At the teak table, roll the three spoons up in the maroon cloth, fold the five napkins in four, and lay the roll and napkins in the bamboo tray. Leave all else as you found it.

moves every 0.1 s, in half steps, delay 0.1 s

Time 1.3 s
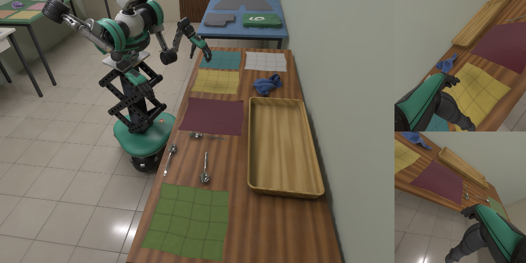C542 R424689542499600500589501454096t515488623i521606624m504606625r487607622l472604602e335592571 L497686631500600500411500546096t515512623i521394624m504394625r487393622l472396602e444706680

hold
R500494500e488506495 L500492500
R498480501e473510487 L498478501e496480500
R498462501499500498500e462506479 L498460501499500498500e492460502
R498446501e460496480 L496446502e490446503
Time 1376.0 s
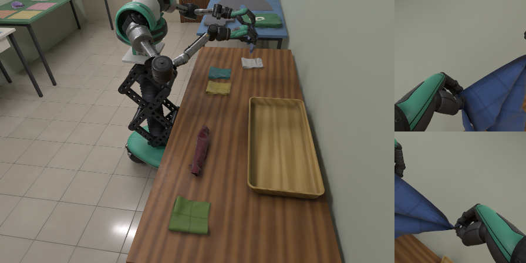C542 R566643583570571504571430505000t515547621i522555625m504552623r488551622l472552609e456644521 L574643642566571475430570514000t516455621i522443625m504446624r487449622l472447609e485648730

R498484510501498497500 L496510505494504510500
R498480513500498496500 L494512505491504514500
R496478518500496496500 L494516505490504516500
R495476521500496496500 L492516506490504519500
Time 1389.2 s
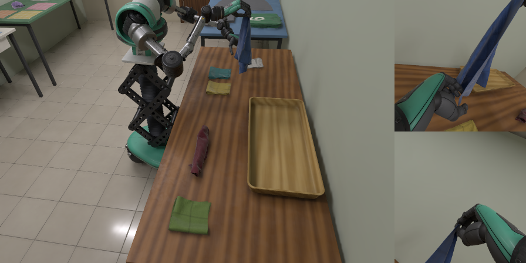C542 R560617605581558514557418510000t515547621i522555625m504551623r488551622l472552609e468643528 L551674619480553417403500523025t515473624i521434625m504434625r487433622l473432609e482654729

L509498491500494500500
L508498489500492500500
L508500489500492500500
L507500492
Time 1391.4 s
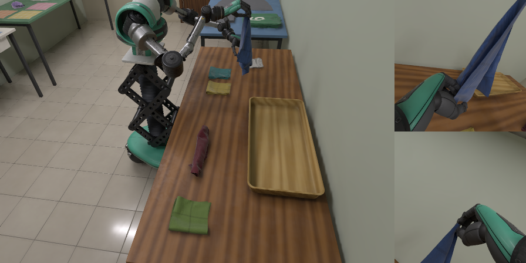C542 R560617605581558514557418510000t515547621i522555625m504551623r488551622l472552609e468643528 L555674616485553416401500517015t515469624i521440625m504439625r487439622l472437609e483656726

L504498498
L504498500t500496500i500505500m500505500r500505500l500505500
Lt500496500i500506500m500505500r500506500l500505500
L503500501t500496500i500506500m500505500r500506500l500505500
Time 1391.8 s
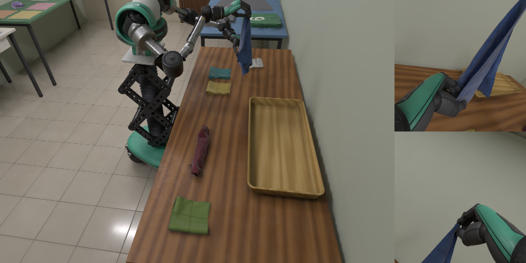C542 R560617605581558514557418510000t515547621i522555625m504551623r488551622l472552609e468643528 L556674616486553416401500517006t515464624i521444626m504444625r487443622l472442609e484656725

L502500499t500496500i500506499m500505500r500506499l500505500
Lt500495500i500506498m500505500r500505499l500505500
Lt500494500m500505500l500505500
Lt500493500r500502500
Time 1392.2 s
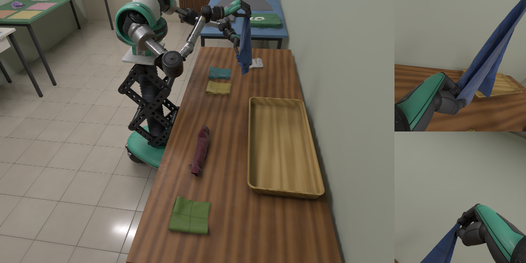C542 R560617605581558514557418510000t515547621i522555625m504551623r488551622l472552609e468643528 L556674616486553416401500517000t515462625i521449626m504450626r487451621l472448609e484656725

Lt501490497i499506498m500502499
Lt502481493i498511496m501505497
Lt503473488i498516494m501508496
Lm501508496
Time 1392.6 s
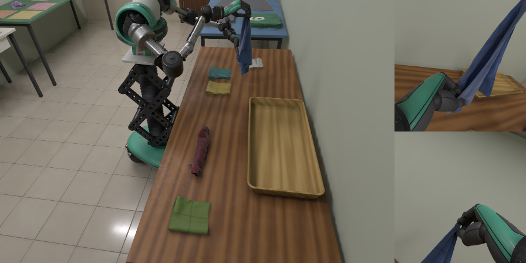C542 R560617605581558514557418510000t515547621i522555625m504551623r488551622l472552609e468643528 L556674616486553416401500517000t514461626i521449626m504451626r487453621l472451609e484656725

hold
hold
Lt503474489
hold
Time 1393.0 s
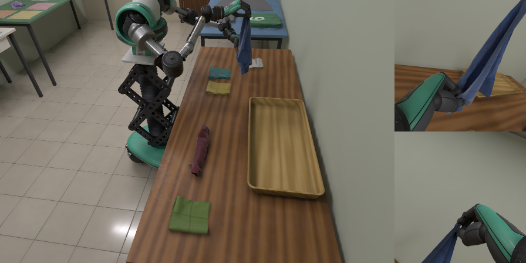C542 R560617605581558514557418510000t515547621i522555625m504551623r488551622l472552609e468643528 L556674616485553416401500517000t515459625i525452625m504452626r487453621l472451609e484656725

hold
hold
hold
hold
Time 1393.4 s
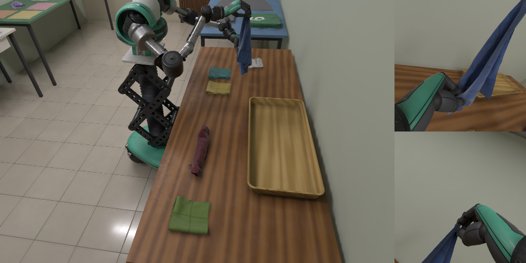C542 R560617605581558514557418510000t515547621i522555625m504551623r488551622l472552609e468643528 L556674616486553416401500517000t515459625i525452625m504452626r487453621l472451609e484656725

hold
hold
hold
hold
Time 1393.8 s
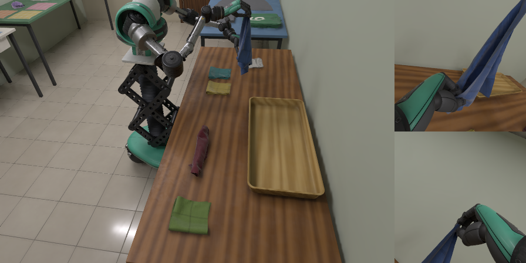C542 R560617605581558514557418510000t515547621i522555625m504551623r488551622l472552609e468643528 L556674616486553416401500517000t515459625i525452625m504451626r487453621l472451609e484656725

hold
hold
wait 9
L500498504
R501500497 L502498508501500497500
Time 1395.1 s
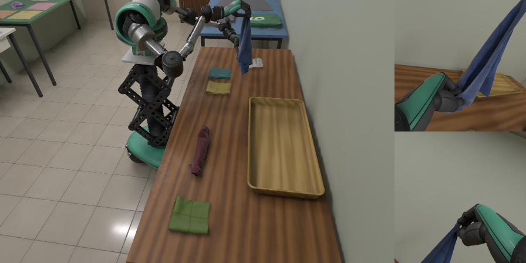C542 R560617605581558514557418510000t515547621i522555625m504551623r488551622l472552609e468643528 L556674616486553416401500517000t515459625i525452625m504451626r487453621l472451609e484656725

R501502497501500502500 L505496513504498495500
R502504495499502503500 L505494518506496495500
R502506495499502503500 L508492523508496494500
R503508494499502503500 L508492528508496494500
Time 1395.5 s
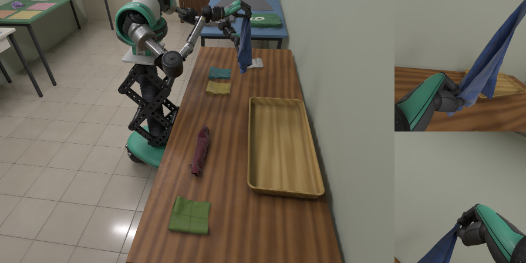C542 R561617604580558513558419510000t515547621i522555625m504551623r488551622l472552609e467643528 L557673619489556418401502515000t515459625i525452625m504451626r487453621l472451609e483655726

R505510493499502503500 L512492532509496491500
R504510491499502503500 L511492535511494490500
R504510491499502503500e497494495 L510490533512494489500
R504508491500502504500 L510488533512494489500
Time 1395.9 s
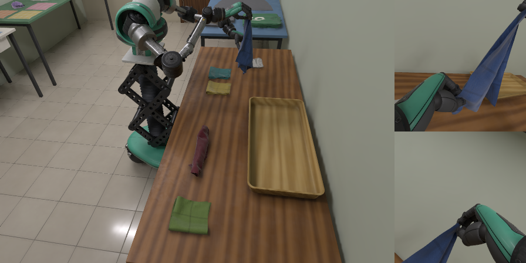C542 R562619603579560512559420509000t515547621i522555625m504551623r488551622l472552609e467643528 L560672625495562421401507512000t515459625i525452625m504451626r487453621l472452609e482653730

R504508491 L511488530511494487500
R503512492499502503500 L510488528510494488500
R503512492499502503500 L511488526511494490500e496486513
R503512494499502503500 L510486524512494489500
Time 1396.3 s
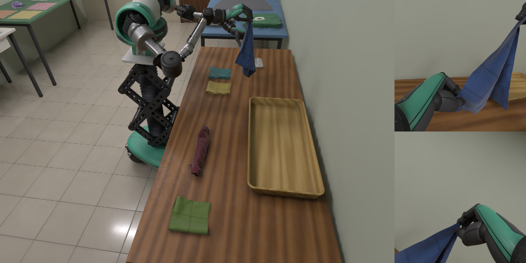C542 R562622601578562511561421509000t515547621i522555625m504551623r488551622l472552609e466642527 L562670632503568426401514509000t515459625i525452625m504451626r487453621l472452609e480651733

R504512491500502504500 L510484524513494486500
R504516491 L510482524513494486500
R506514490499502503500 L513478525513494486500
R506516490499502503500 L513476525515494485500
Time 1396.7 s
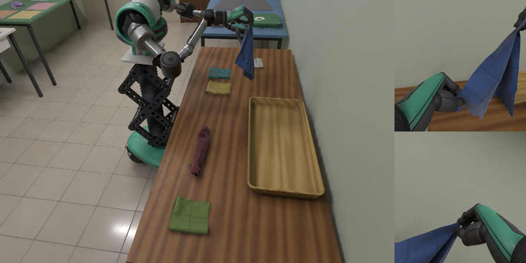C542 R563624599576564510563423508000t515547621i522555625m504551623r488551622l472552609e466642527 L565667637513573433403522506000t515459625i525452625m504451626r487453621l472452609e480649735

R506516490500502504500 L512476523515494485500
R504518491500502504500 L511474521516494483500
R504516491499502503500 L510474519516494483500
R504516491499502503500 L512474519514494484500
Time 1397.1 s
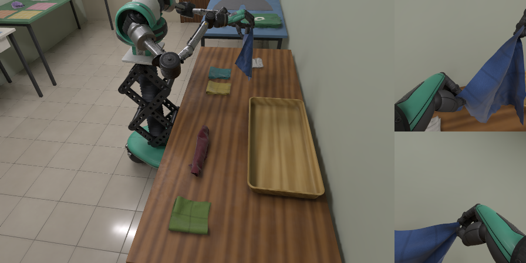C542 R565628597575566509565425508000t515547621i522555625m504551623r488551622l472552609e465643526 L568662642524578442406532505000t515459625i525452625m504451626r487453621l472452609e479647736

R504516491499502503500 L510474515514494484500
R505518493500502504500 L510476515514494484500
R505518493 L509476513514494484500
R504520495499502503500 L508474511513494482500
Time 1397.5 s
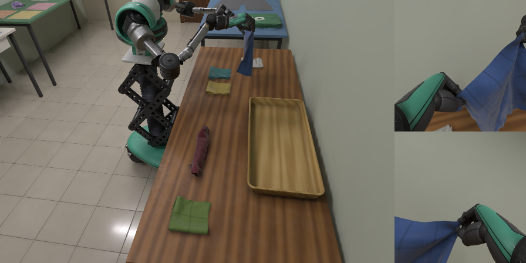C542 R566631596573567507567426507000t515547621i522555625m504551623r488551622l472552609e464644526 L570658646535580451410542505000t515459625i525452625m504451626r487453621l472452609e480646737

R503522494499502503500 L507470510514496479500
R504522495500502504500 L510470511516496478500
R503522494 L510468511515496476500
R504522495499502503500 L509468509515494476500
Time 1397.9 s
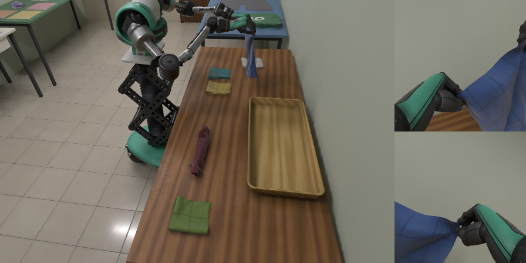C542 R566636595572569507569428506000t515547621i522555625m504551623r488551622l472552609e463645526 L573652648547579461416554507000t515459625i525452625m504451626r487453621l472452609e480646737

R504522495499504503500e499502498 L508470507513494477500
R504520495 L508470507512496480500e504494500
R504518495499502503500 L505474506510498481500
R503516496 L505476506510498484500
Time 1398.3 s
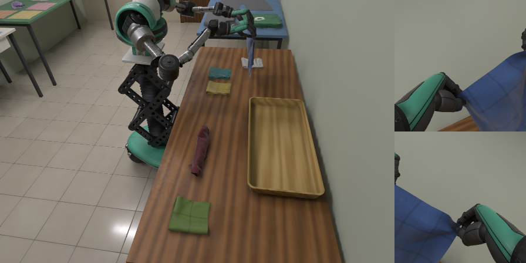C542 R567641593571570505570429505000t515547621i522555625m504551623r488551622l472552609e463646526 L575646650560574469425565510000t515459625i525452625m504451626r487453621l472452609e480646736

R500512500 L504488503508498489500
R500508500501502502500 L503490501505498493500
hold
R502498499500500500500
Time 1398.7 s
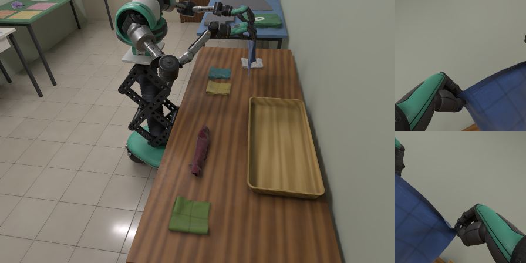C542 R568643593570571504571430505000t515547621i522555625m504551623r488551622l472552609e463647526 L576643651566571474430570512000t515459625i525452625m504451626r487453621l472452609e481646736

hold
R499498498
hold
hold
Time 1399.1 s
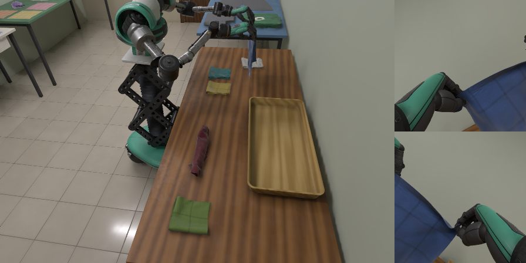C542 R568643593570571505571430505000t515547621i522555625m504551623r488551622l472552609e463647526 L576643651566571474430570512000t515459625i525452625m504451626r487453621l472452609e481646736

hold
hold
hold
hold
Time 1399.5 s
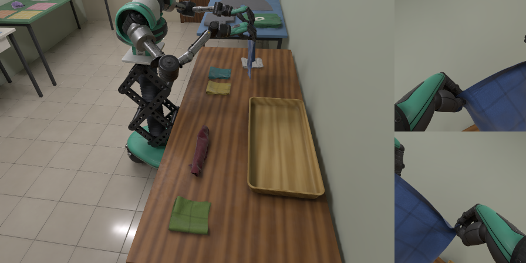C542 R568643593570571505571430505000t515547621i522555625m504551623r488551622l472552609e463647526 L576643651566571474430570512000t515459625i525452625m504451626r487453621l472452609e481646736

hold
hold
hold
hold
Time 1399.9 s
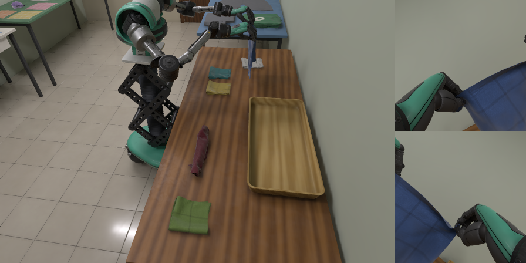C542 R568643593570571505571430505000t515547621i522555625m504551623r488551622l472552609e463647526 L576643651566571474430570512000t515459625i525452625m504451626r487453621l472452609e481646736

hold
hold
hold
hold
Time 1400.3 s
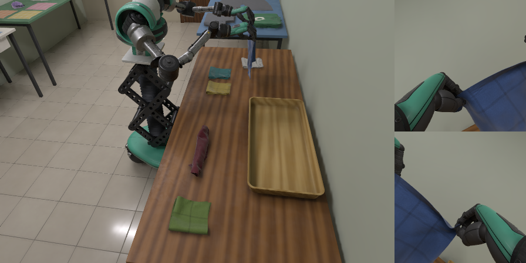C542 R568643593570571505571430505000t515547621i522555625m504551623r488551622l472552609e463647526 L576643651566571474430570512000t515459625i525452625m504451626r487453621l472452609e481646736

hold
hold
hold
hold
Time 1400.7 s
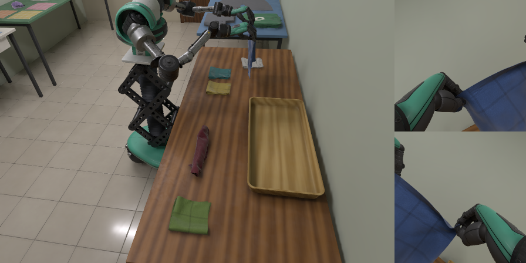C542 R568643593570571505571430505000t515547621i522555625m504551623r488551622l472552609e463647526 L576643651566571474430570512000t515459625i525452625m504451626r487453621l472452609e481646736

hold
hold
hold
hold
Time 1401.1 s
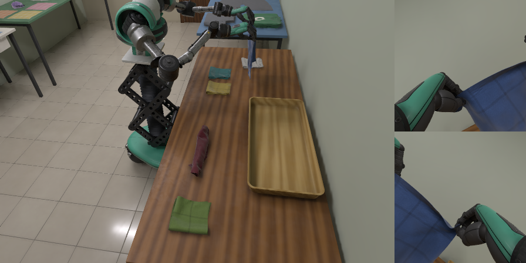C542 R568643593570571505571430505000t515547621i522555625m504551623r488551622l472552609e463647526 L576643651566571474430570512000t515459625i525452625m504451626r487453621l472452609e481646736

hold
hold
hold
hold
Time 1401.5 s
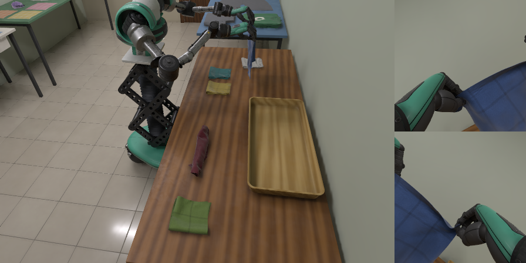C542 R568643593570571505571430505000t515547621i522555625m504551623r488551622l472552609e463647526 L576643651566571474430570512000t515459625i525452625m504451626r487453621l472452609e481646736

hold
hold
hold
hold
hold
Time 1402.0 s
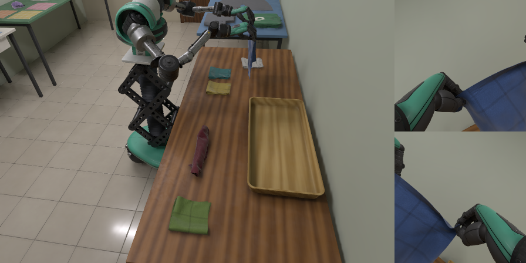C542 R568643593570571505571430505000t515547621i522555625m504551623r488551622l472552609e463647526 L576643651566571474430570512000t515459625i525452625m504451626r487453621l472452609e481646736

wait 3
B499502500
B496508500
L499498503 B492517500
B487526499
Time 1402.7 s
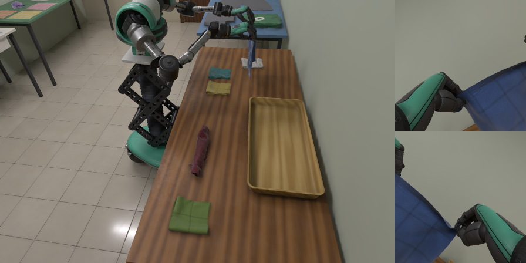C542 R568643593570571505571430505000t515547621i522555625m504551623r488551622l472552609e462647528 L576643651566571474430570513000t515459625i525452625m504451626r487453621l472452609e480646738

B484534499
B481540499
B479544500
B478545499
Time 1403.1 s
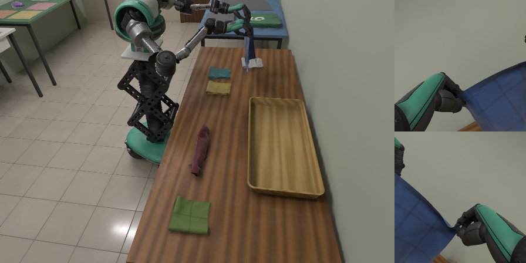C542 R563643607570571505571430505000t515547621i522555625m504551623r488551622l472552609e458647541 L571642665566571474430570512000t515459625i525452625m504451626r487453621l472452609e476646751

B479545499
B480542499
B482537499
B485530499
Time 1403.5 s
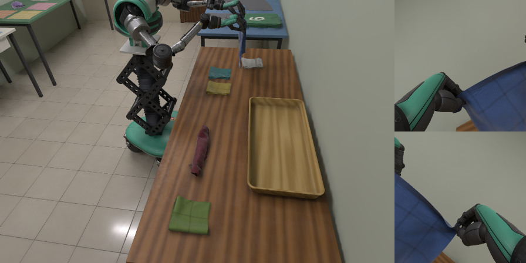C542 R557643626570571504571430505000t515547621i522555625m504551623r488551622l472552609e452647559 L565643684566571473430570513000t515459625i525452625m504451626r487453621l472452609e471646769

B490522500
B494513500
B498507500
B499511500
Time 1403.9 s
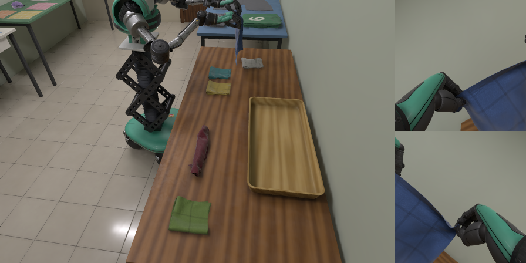C542 R554642636570571504571430505000t515547621i522555625m504551623r488551622l472552609e449647569 L562642694566570473430570512000t515459625i525452625m504451626r487453621l472452609e468646779

B500522500
B500534500
B500543501
B500551501
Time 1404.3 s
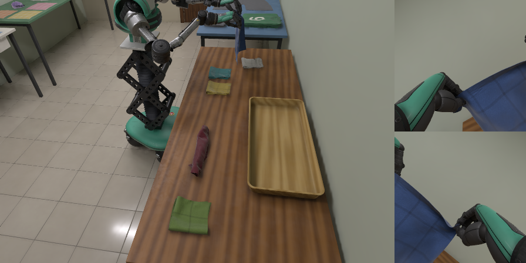C542 R555643642570571505571430504000t515547621i522555625m504551623r488551622l472552609e449647577 L563642699566571474430570513000t515459625i525452625m504451626r487453621l472452609e469646787

B500556500
B501557500
B500555500
B500551501
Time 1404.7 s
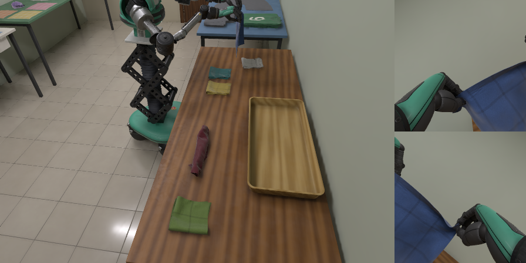C542 R558643665570571504571430505000t515547621i522555625m504551623r488551622l472552609e453647599 L566643723566571473430570513000t515459625i525452625m504451626r487453621l472452609e471646809

B500544501
B500535501
B500524500
hold
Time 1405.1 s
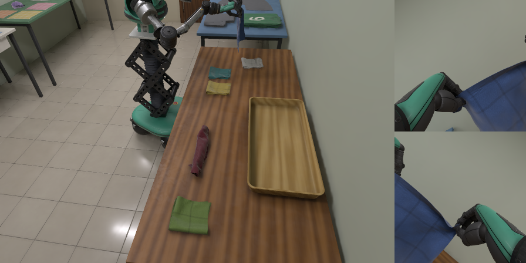C542 R561643684570571504571430505000t515547621i522555625m504551623r488551622l472552609e456647616 L569643742566571473430570512000t515459625i525452625m504451626r487453621l472452609e474646826

R498500492
hold
hold
hold
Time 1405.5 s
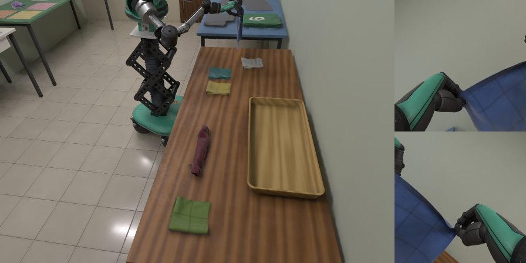C542 R561643685570571504571430505000t515547621i522555625m504551623r488551622l472552609e456647619 L569643743566571474430570513000t515459625i525452625m504451626r487453621l472452609e474646829

hold
hold
hold
hold
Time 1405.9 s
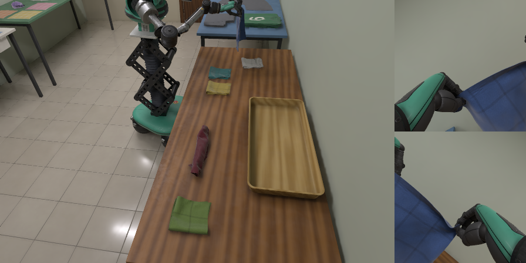C542 R561643686570571504571430505000t515547621i522555625m504551623r488551622l472552609e456647619 L569643744566571473430570512000t515459625i525452625m504451626r487453621l472452609e474646829

hold
hold
hold
hold
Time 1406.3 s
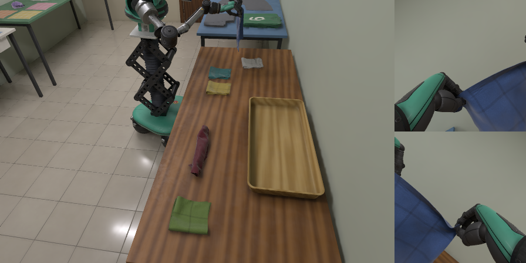C542 R561643686570571504571430505000t515547621i522555625m504551623r488551622l472552609e456647619 L569643743566571474430570513000t515459625i525452625m504451626r487453621l472452609e474646829

hold
hold
hold
hold
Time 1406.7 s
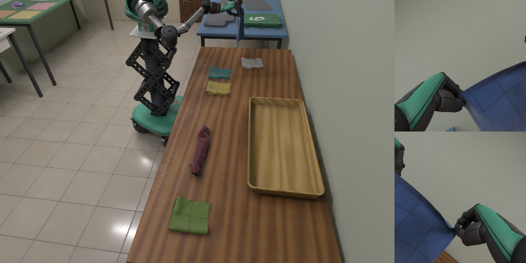C542 R561643686570571504571430505000t515547621i522555625m504551623r488551622l472552609e456647619 L569643743566571474430570513000t515459625i525452625m504451626r487453621l472452609e474646829

hold
hold
hold
hold
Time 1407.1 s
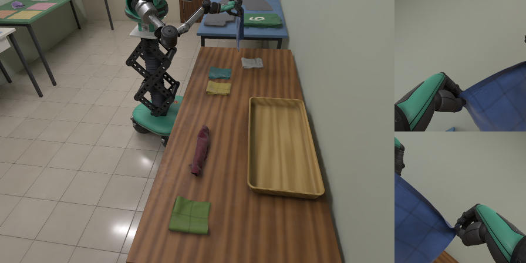C542 R561643686570571504571430505000t515547621i522555625m504551623r488551622l472552609e456647619 L569643743566571473430570512000t515459625i525452625m504451626r487453621l472452609e474646829

hold
hold
hold
hold
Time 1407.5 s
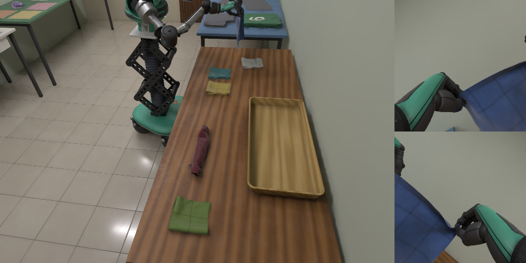C542 R561643686570571504571430505000t515547621i522555625m504551623r488551622l472552609e456647619 L569643743566571473430570512000t515459625i525452625m504451626r487453621l472452609e474646829

hold
hold
hold
hold
